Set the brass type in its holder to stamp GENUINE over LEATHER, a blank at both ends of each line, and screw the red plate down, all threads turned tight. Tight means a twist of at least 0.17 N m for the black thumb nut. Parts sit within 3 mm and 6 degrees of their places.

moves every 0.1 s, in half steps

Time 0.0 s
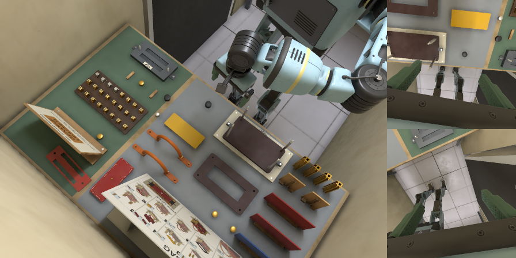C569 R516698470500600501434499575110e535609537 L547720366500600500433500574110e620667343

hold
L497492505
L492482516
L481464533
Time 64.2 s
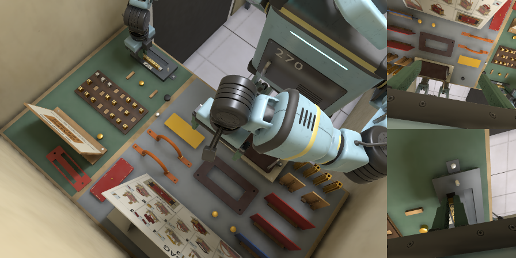C569 R476773433501600503565497576010e501669485 L529683312500600500422500563110e602648294

hold
R499500502498500501500
R500500500
hold
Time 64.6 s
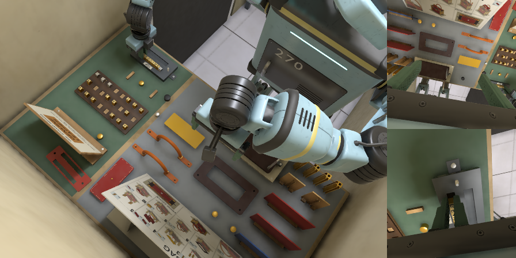C569 R477773433500600500564500576010e501668486 L529683312500600500422500563110e602648294

R500500500500500500512
hold
hold
hold
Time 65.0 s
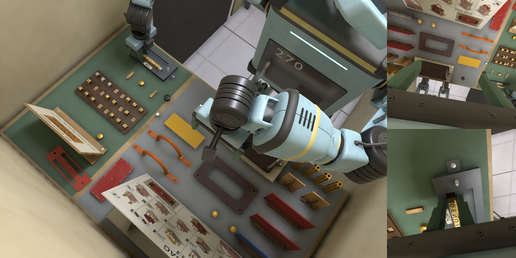C569 R477774433500600500564500576022e501668486 L529683312500600500422500563110e602648294

R500498500
R500486500
R497474495
R483474481
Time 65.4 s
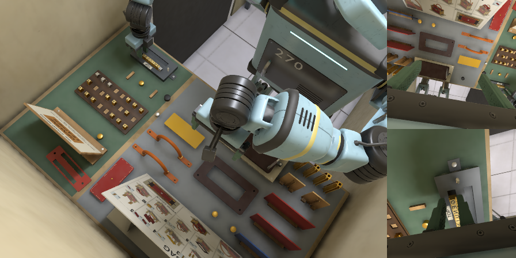C569 R476770432500600500565500576022e502667487 L529683312500600500422500563110e602648294

R463480462
R447490445
R435496436
R430500430
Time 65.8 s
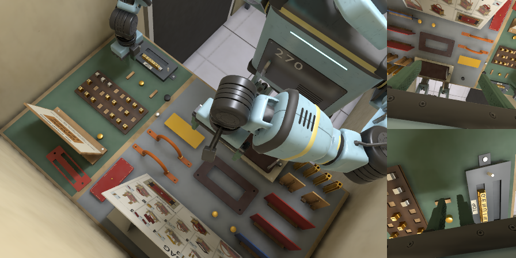C569 R463768420500600500565500576022e496673480 L529683312500600500422500563110e602648294

R432500431
R434498431
R437498436
R450504450500500500500
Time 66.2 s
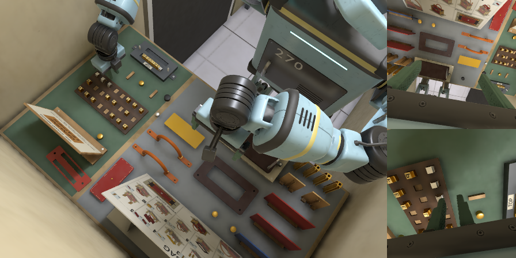C569 R449768405500600500565500576022e488683467 L529683312500600500422500563110e602648294

R464510465e483516456
R481518480
R492520491
R499518502
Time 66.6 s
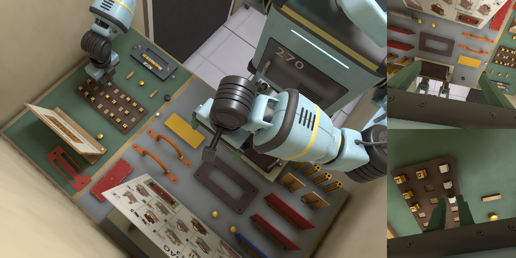C569 R446772402500600500565500576022e486686460 L530684312500600501422500563110e602647295

R500504500
hold
hold
R500508500
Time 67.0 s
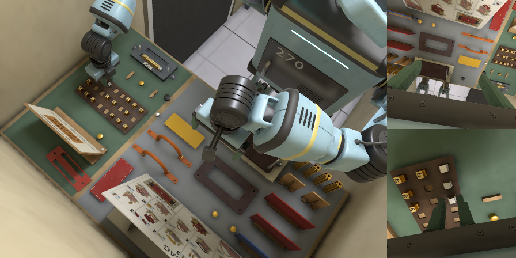C569 R446772402500600500565500576022e486686460 L530683312500600500422500563110e602647295

R500516500
R500516500
R500512500
R500508500
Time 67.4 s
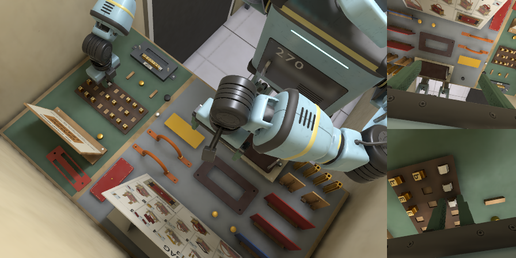C569 R446775402500600500564500576022e486687459 L529683312500600500422500563110e602647295

hold
hold
R500500500500500500478
hold
hold
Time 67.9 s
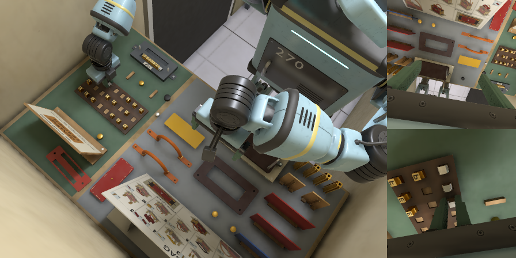C569 R446775402500600500564500576010e486687458 L529683312500600500422500563110e602647295

hold
R500498500
R500484500
R501470502
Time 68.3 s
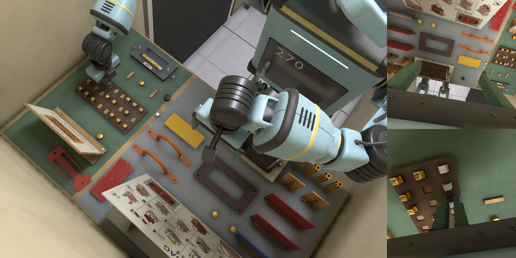C569 R446773402500600500564500576010e486687459 L529683312500600500422500563110e602647295

R511462513
R523464527501500498500
R540476549503500497500
R557492568505500495500
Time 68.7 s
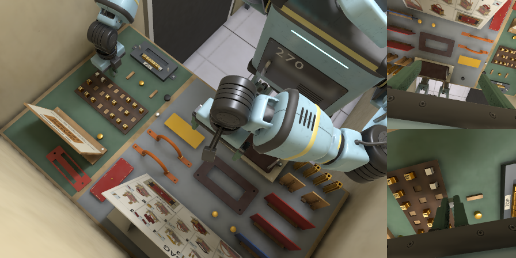C569 R452767410501600502564498576010e489682467 L529683312500600500422500563110e602647295

R563500578505500495500
R566500581506500493500
R565500579506500493500
R562500574505500495500
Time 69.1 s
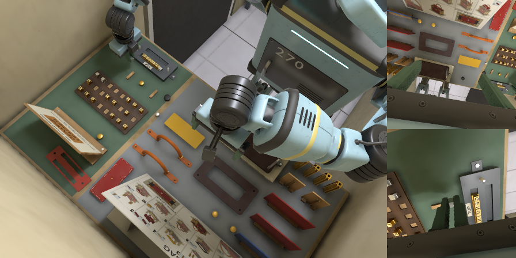C569 R467767427505600506564492576010e496673480 L529683312500600500422500563110e602647295

R549504560505500495500
R536508541
R519518522
R505522510
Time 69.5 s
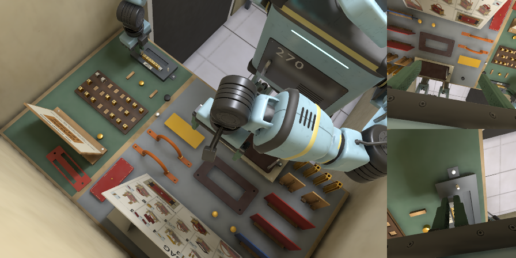C569 R474769435506600508564490576010e500668485 L530683312500600500422500563110e602647295

R501516502
hold
hold
hold
R501502498
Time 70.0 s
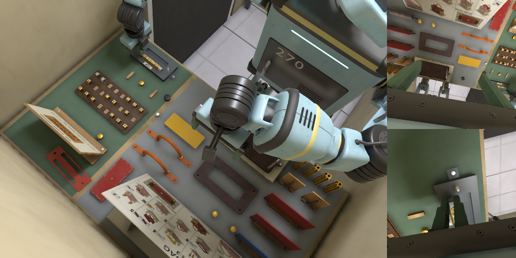C569 R474771435506600508564490576010e500668484 L530683312500600500422500563110e602647295

R501506496
R503508497
R502506499
R499504498
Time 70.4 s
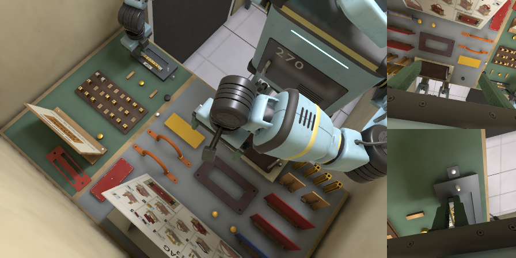C569 R474772435506599508564490576010e499669484 L529683312500600500422500563110e602647295

R497504497
R498506499497500503500
R499506502491500508500
R499504502489500509500
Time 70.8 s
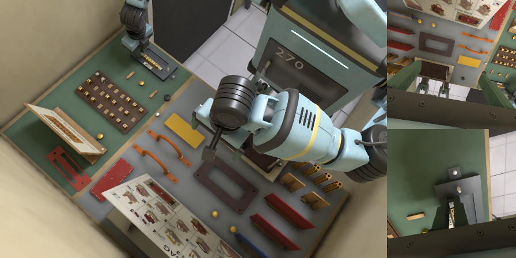C569 R474773435503600504564496576010e500668484 L529683312500600500422500563110e602647295

R501502502490500507500e515496515
hold
hold
hold
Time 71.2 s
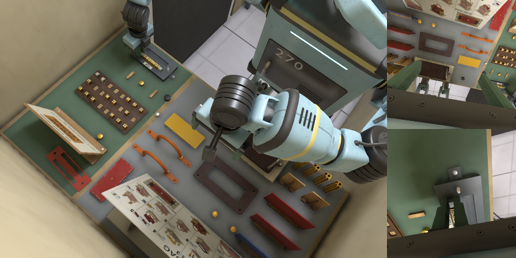C569 R474774435500600500564500577010e502668486 L529683312500600500422500563110e602648295

hold
hold
hold
R500500500499500502512
hold
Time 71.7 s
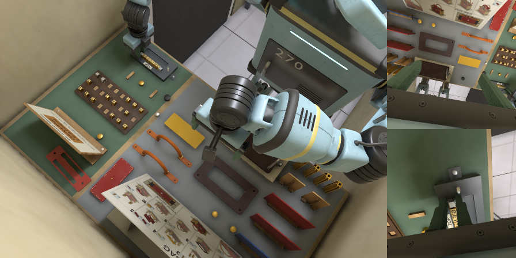C569 R474774435500600500564500577021e502668486 L529683312500600500422500563110e602648295

hold
hold
R500492500
R500480500
R488474490
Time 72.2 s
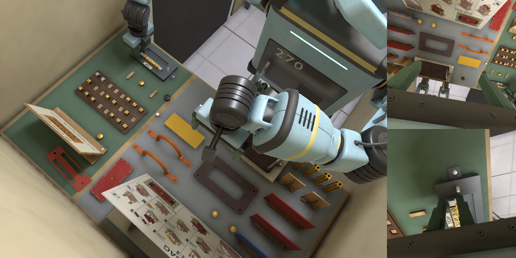C569 R474772435500600500564500576022e503667487 L529683312500600500422500563110e602648295

R470476475
R450484457
R432494445
R426498439
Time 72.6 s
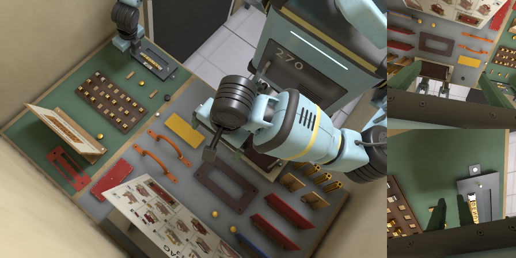C569 R464768427500600500564500577022e498671482 L529683312500600500422500563110e602648295

R426498437
R426500439500500500500
R426500439
R436502446
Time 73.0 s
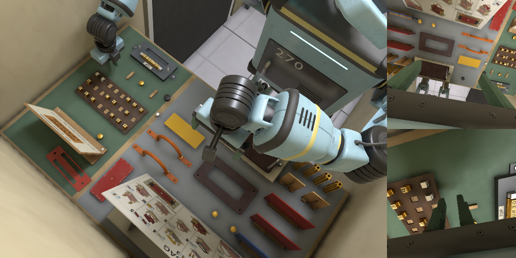C569 R447768413500600500565500576022e489681469 L529683312500600500422500563110e602648295

R451506459
R468512474
R485518487
R495518496
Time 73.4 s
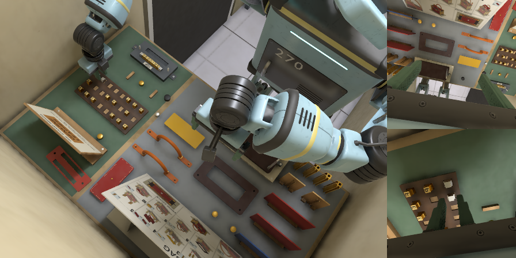C569 R440771407500600500565500576022e486686460 L529683312500600500422500563110e602648295

hold
hold
hold
R499506502
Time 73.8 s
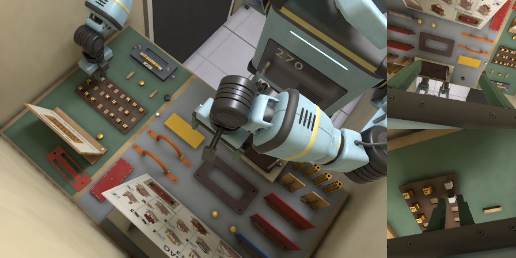C569 R439772407500600500564500576022e486686460 L529683312500600500422500563110e602648295

R499510502
R499514502
R499514502
R500512500
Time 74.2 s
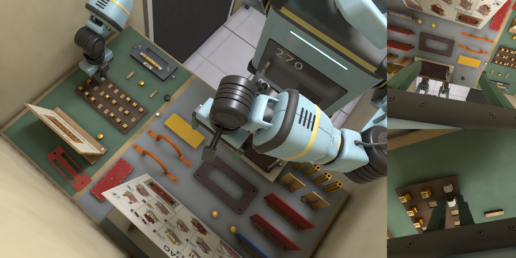C569 R439775407500600500564500577022e486687460 L529683312500600500422500563110e602648295

R500508500
hold
hold
R498500499498500499478
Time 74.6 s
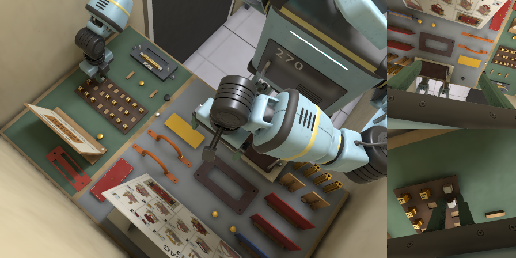C569 R439776407500600500564500577022e486688459 L529683312500600500422500563110e602648295

hold
R500500500
hold
R500496500
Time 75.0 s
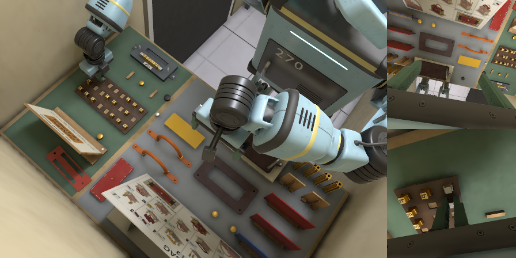C569 R439776407500600500564500577010e486688459 L529683312500600500422500563110e602648295

R500482500
R504468501
R521462508502500499500
R542466514
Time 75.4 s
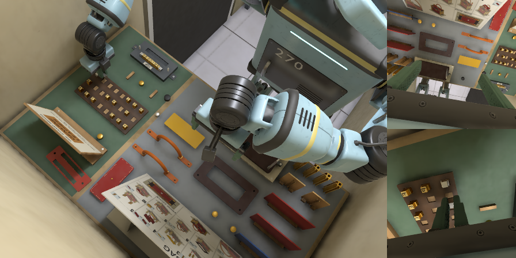C569 R442769408500600500564500576010e487685462 L529683312500600500422500563110e602648295

R570478524503500497500
R593494531505500495500
R605500534505500495500
R606500536504500495500
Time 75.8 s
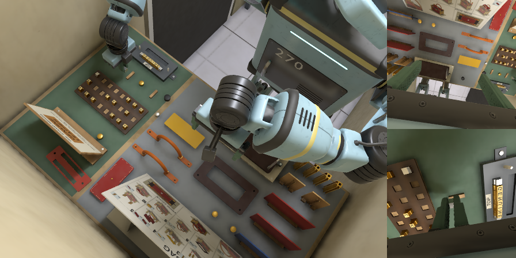C569 R463767415502600503564496576010e492678473 L529683312500600500422500563110e602648295

R604500536504500495500
R605500534505500495500
R605500534505500495500
R601500533e525476530
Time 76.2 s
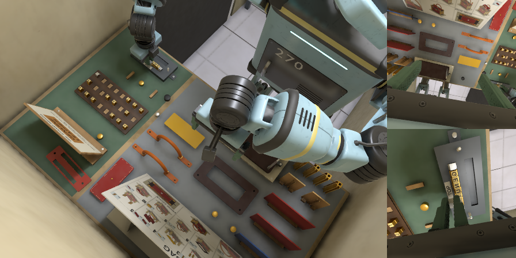C569 R486767422505600507564492576010e497671481 L529683312500600501422500563110e602648295

R582502527503500497500e519484522
R559506519503500497500e511492513
R535522514
R512524503
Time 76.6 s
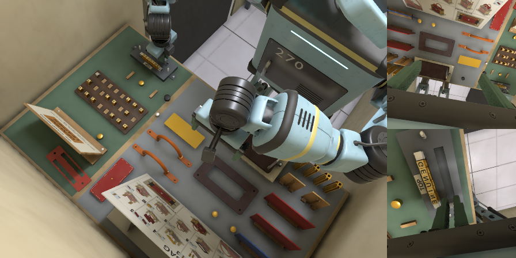C569 R497769426507599508564490576010e500669484 L529684312500600501422500563110e602648295

R502514499
R502506501
hold
hold
R500504500
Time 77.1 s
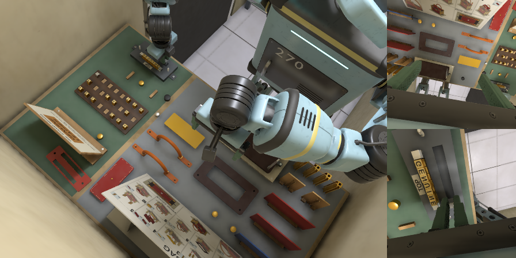C569 R498771426507599508564490576010e499670484 L529683312500600500422500563110e602647295

R500506500
R501508498
R501506498
R499504498
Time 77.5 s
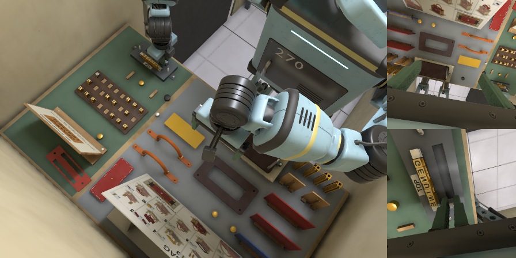C569 R498772426507599508564490576010e499671483 L529683312500600500422500563110e602647295

R497504497
R498506499495500503500
R502506501491500508500
R502504501489500509500
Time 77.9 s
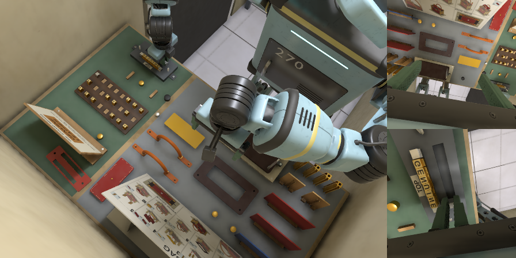C569 R498773426504600505564494576010e499670484 L529683312500600500422500563110e602647295

R504502501491500508500
R502500501495500505500
hold
hold
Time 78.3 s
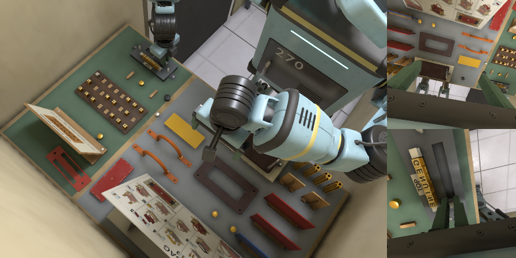C569 R498773426500600500564500577010e500669485 L529683312500600500422500563110e602647295

R500500500500500500512
hold
hold
hold
R500498500
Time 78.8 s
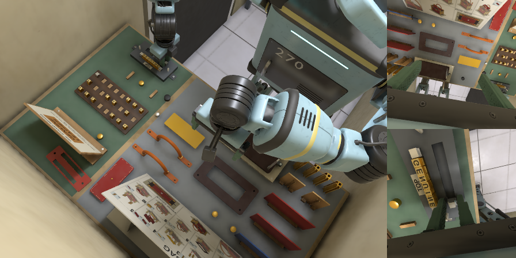C569 R498773426500600500564500577022e500669485 L529683312500600500422500563110e602647295

R500486500
R499474496
R491474474
R479482450
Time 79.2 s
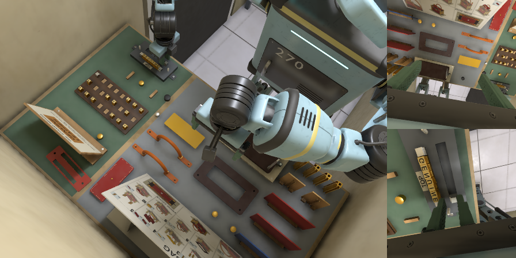C569 R497769423500600500564500577022e501668485 L530683312500600500422500563110e602647295

R466490428
R461496416
R461498410
R461500410
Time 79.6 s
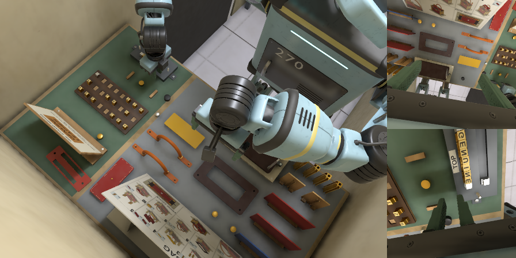C569 R489768406500600500564500577022e493678474 L529683312500600500422500563110e602647295

R461500410
R461500410e469536427
R461498412
R463498417
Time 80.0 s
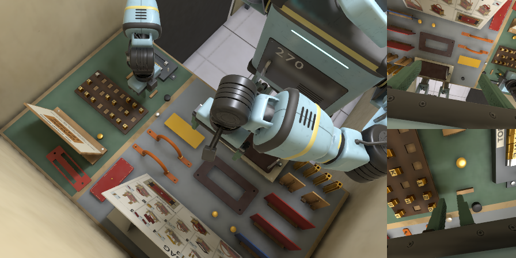C569 R480768386500600500564500576022e486687458 L529683312500600500422500563110e602647295

R474506437
R481510457
R490518478
R496522491
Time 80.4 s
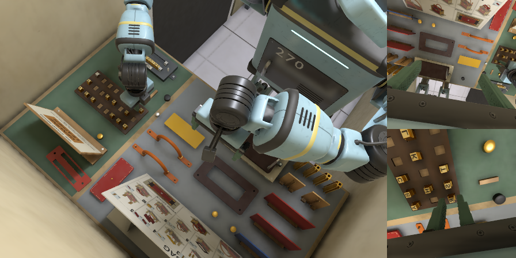C569 R476770376500600500564500576022e484691448 L529683312500600500422500563110e602647295

R499516498
hold
hold
R501500502
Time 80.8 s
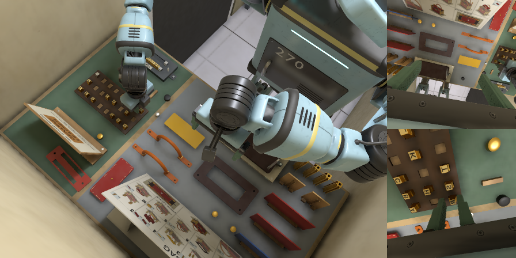C569 R476772375500600500564500577022e484692448 L529683312500600500422500563110e602647295

hold
R500506500
R500512500
R502514501
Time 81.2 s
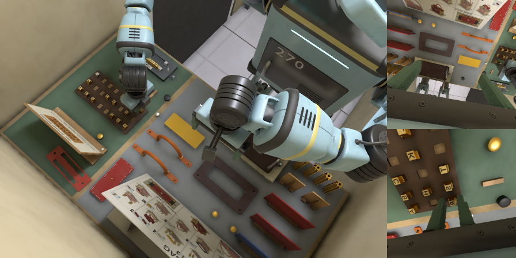C569 R476774375500600500564500577022e484693447 L529683312500600500422500563110e602647295

R500512500
R500508500498502499500
R500502500
R500498500500500500500
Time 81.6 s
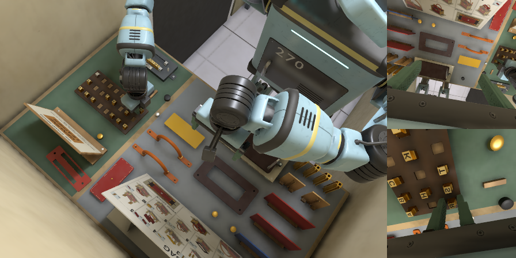C569 R476775375500600500565500576022e484693448 L529683312500600500422500563110e602647295

hold
R500500500500500500478
hold
hold
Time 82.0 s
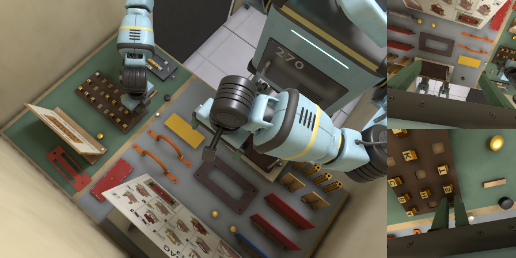C569 R476775375500600500565500576010e484693447 L529683312500600500422500563110e602647295

hold
R500492500
R500478500
R502464509
